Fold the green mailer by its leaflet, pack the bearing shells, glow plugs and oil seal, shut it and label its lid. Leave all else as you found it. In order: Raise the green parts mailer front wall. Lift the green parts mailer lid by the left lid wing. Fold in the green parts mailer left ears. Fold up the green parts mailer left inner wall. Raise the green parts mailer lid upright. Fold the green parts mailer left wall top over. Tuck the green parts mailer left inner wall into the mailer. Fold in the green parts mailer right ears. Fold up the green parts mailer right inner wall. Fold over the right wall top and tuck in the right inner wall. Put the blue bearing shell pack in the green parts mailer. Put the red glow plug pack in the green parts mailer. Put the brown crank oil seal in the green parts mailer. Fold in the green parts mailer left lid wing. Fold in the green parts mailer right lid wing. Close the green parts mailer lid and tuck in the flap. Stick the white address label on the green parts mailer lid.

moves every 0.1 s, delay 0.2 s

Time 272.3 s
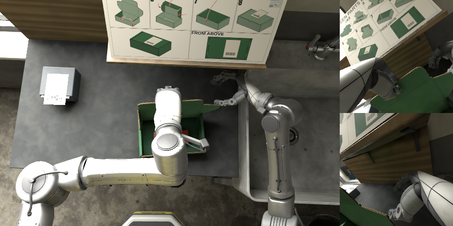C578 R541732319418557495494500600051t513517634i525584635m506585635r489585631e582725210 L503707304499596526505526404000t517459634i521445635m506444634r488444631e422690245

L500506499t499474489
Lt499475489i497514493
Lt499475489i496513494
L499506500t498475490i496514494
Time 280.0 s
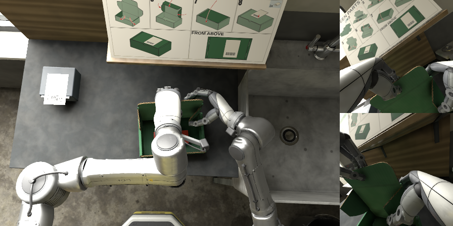C578 R519733304418557495494500600063t511505633i524584635m506585635r489585631e578737200 L503708304499596526505526404000t517458633i525445636m506444634r489443631e422690245

Rt501505500 Lt493479491m500508495
Rt501505500 Lt493479492i496515493
Lt494478491i494510495
Lt494477491i494511495m500507497
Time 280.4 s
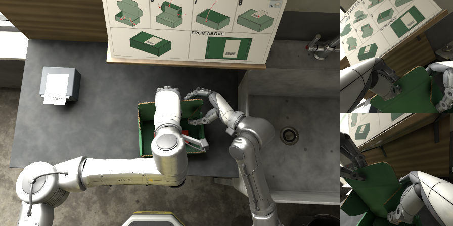C578 R519733304418557495494500600058t512510634i524584635m506585635r489585631e578737200 L503708304499596526505526404000t517458633i529446636m506444634r489444630e422690245

Lt494478491i495515493
Lt494479492
Rt500501500 Lt494479492i495516493m499508496
Lt494479492i497518492
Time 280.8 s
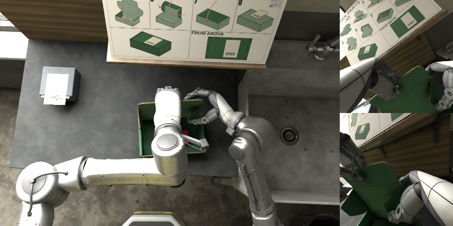C578 R519733304418557495494500600056t512512634i524584635m506585635r489585631e578737200 L503708304499596526505526404000t517458633i526444636m507444634r489443631e422690245

Lt494479492i498520491
Lt494479492i499520490
Lt494479491i496516492
Rt500500499 Lt494478491i496514493
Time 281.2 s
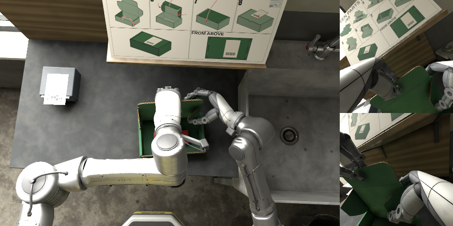C578 R519733304418557495494500600056t512512634i524584635m506585635r489585631e578737200 L503708304499596526505526404000t517458633i525445636m506444634r489443631e422690245

Lt494478491i495513494
Lt494478491i493511495
Lt494478491i494514494
Lt494479492i495516493
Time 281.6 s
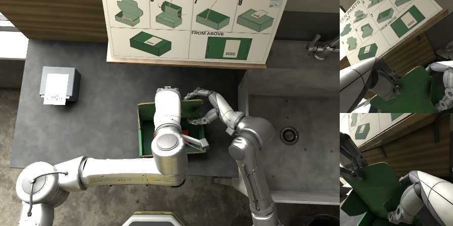C578 R519733304418557495494500600057t512511634i524584635m506585635r489585631e578737200 L503708304499596526506526404000t517458633i527445635m506444634r489444631e422690245

Lt494479492i496518492
Rt500501501 Lt494479492i498519491r500504498
Lt494479492i499520490
Lt494478492i496515493
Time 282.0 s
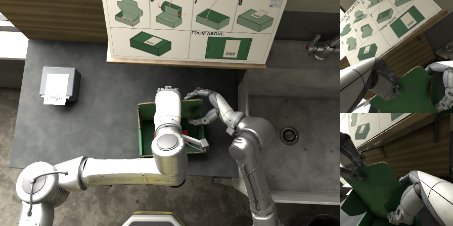C578 R519733304418557495494500600057t512511633i524584635m506585635r489585631e578737200 L503708304499596526505526404000t517458633i521445635m506444634r489443631e422690245

Lt494478491
Lt494478491i495514494
Lt494477491i493511495
Lt494478491
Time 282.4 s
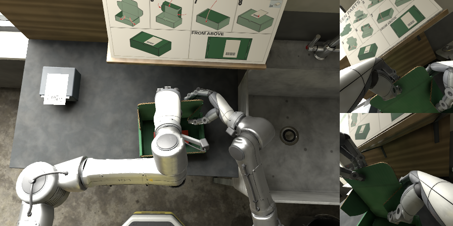C578 R519733304418557495494500600057t512511634i524584635m506585635r489585631e578737200 L503708304499596526506526404000t517459634i529446635m506445634r489444630e422690245

Lt494479492i495516493
Lt494479492i495517492
Lt494479492i494515493
Lt494478492i493513494
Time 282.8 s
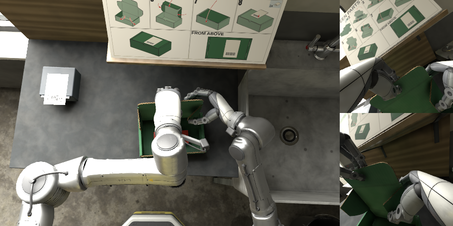C578 R519733304418557495494500600057t512511634i524584635m506585635r489585631e578737200 L503708304499596526505526404000t517458633i526445636m506444634r489443630e422690245

Lt494478492i495517492
Lt494479492
Lt494479491
R500499499t500501499 Lt494479491i496519491
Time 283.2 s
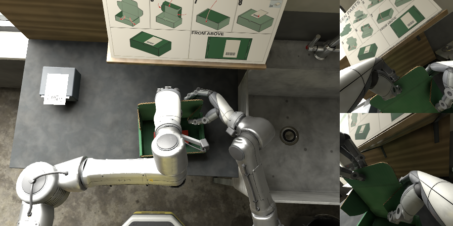C578 R519733304418557495494500600057t512511634i524584635m506585635r489585631e578737200 L503708304499596526505526404000t517458634i525445636m506444634r489443630e422690245

R502498498 Lt494479492r500503499
R504498498 Lt494479492
R504498498 Lt494479492i495517492
R503498499 Lt494479491r500504498
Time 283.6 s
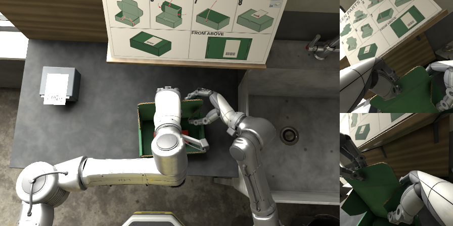C578 R520733304418557495494500600057t512511633i524584635m506585635r489585631e578737200 L503708304499596526505526404000t517458633i526445636m506444634r489443631e422690245

R503498499 Lt494479492
R510498497t500500501 Lt494479492i496519491
R520499494 Lt494479492r500503499
R527503490499501498500 Lt494479492
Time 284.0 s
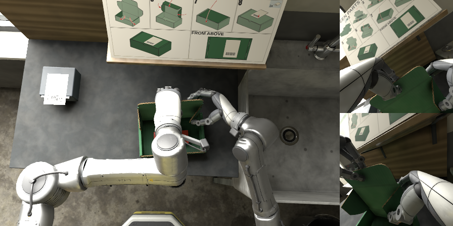C578 R522732304418557495494500600057t512511633i524584635m506585635r489585631e579737199 L503708304499596526505526404000t517458633i524445636m506444634r489443630e422690245

R529508487498502495500 Lt494479492i495517492
R521513480497504492500t500501500 Lt494478491
R508519472495506488500 Lt494478491r500504498
R500523470495507487500t500502500 Lt494478491i493515493
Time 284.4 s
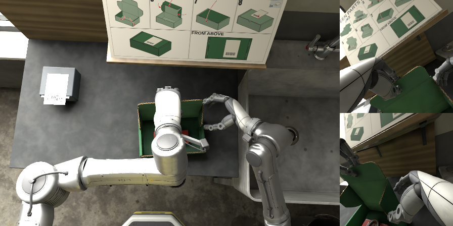C578 R533735299421561496496502600057t512511634i524584635m506585635r489585631e585736195 L503708304499596526505526404000t517458634i527445636m506444634r489443631e422690245

R498524473496506489500t500503500 Lt494478491
R497523482497503492500t501503500 Lt494478492i494517492r500503499
R496520492t501503500 Lt494479492i498521490
R497514498499500499500t501503500 Lt494479492
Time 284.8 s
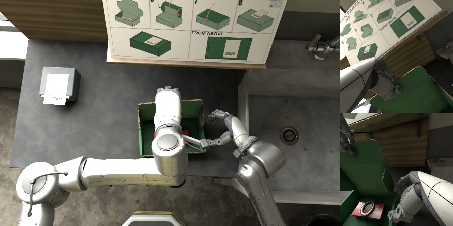C578 R534745287432573499507508599055t512513634i524584635m506585635r489585631e589740184 L503708304499596526505526404000t517458633i522445636m506444634r489443631e422690245

R498509499 Lt494479491i496519491
R499505499 Lt494478491
R499506499 Lt494478491
R498506500t500501500 Lt494479492
